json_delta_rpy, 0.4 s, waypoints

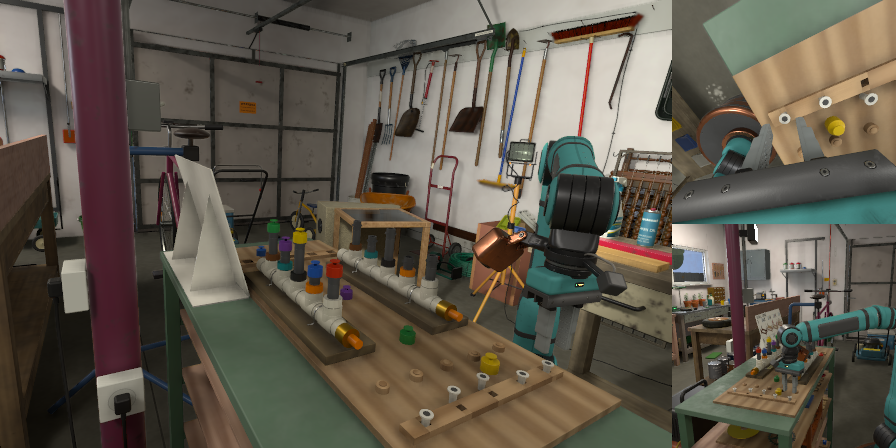R 505 249 73, 0 0 -100, 97 -24 0, 34. Camera 1126 525 376, -55 -80 -22, -83 55 6

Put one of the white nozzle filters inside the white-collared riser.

{"arm": {"position": {"x": 0.9, "y": -0.7, "z": -29.6}, "rotation": {"roll": 0.0, "pitch": 0.0, "yaw": 0.1}}}
